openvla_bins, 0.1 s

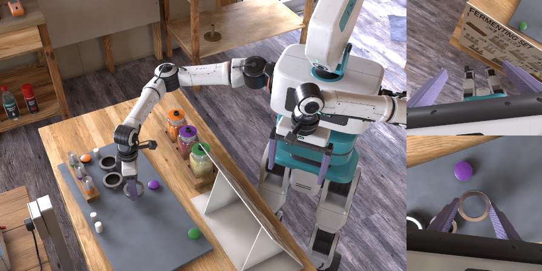R -246 188 1724, 1 73 69, 12 68 -72, 70. L 255 99 1340, 1 72 69, -91 -28 30, 128. Base. Camera 1374, -1 -72 -69

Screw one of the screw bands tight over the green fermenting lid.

131 125 127 129 125 125 120 128 128 128 128 128 128 255 128 128 128
